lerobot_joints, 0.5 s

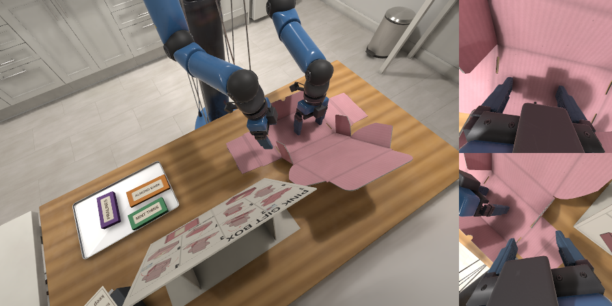R joints -9 10 97 18 -93 -35, 524 -78 125, 17 33 -93, 74 -66 -10, 79. L joints -14 9 80 -2 -79 11, 516 117 17, 18 -1 -98, -5 -100 0, 89. Torso joints 785. Base. Camera 811 -344 692, -45 19 -87, 49 87 -6
{"right_j1.pos": -8.8, "right_j2.pos": 9.6, "right_j3.pos": 96.6, "right_j4.pos": 17.6, "right_j5.pos": -92.6, "right_j6.pos": -35.5, "right_grip.pos": 84, "left_j1.pos": -13.6, "left_j2.pos": 8.9, "left_j3.pos": 80.4, "left_j4.pos": -1.9, "left_j5.pos": -79.4, "left_j6.pos": 11.1, "left_grip.pos": 94, "t1.pos": 785.3, "forward.pos": 0.0, "left.pos": 0.0, "turn_left.pos": 0.0}

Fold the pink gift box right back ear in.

{"right_j1.pos": -9.8, "right_j2.pos": 20.4, "right_j3.pos": 79.7, "right_j4.pos": 18.9, "right_j5.pos": -96.3, "right_j6.pos": -72.9, "right_grip.pos": 99, "left_j1.pos": -13.5, "left_j2.pos": 9.0, "left_j3.pos": 78.8, "left_j4.pos": -1.7, "left_j5.pos": -78.0, "left_j6.pos": 10.8, "left_grip.pos": 95, "t1.pos": 784.7, "forward.pos": 0.0, "left.pos": 0.1, "turn_left.pos": 0.0}
